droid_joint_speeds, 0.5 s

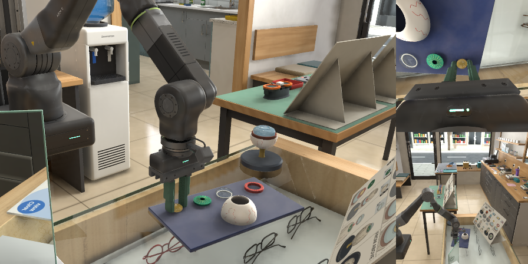R joints -13 57 77 0 46 13, 621 67 823, 0 0 -100, 0 -100 0, 25. Torso joints 479. Camera 1195 -416 1264, -69 64 -35, 67 74 4

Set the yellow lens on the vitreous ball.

[-0.03, -0.05, 0.01, 0.00, 0.04, 0.03, 0.80, 0.000]
